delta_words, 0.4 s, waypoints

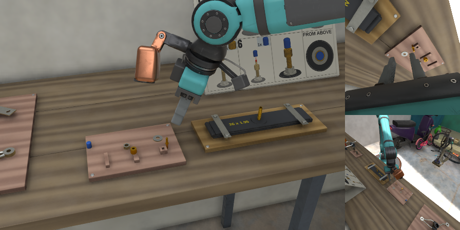R 11 417 612, -31 95 8, -23 0 -97, 32. Camera 504, -1 57 82, 100 1 0

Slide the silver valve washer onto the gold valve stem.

R left 49 down 42 away 11 tipnear 4 ccw 5 tipright 18
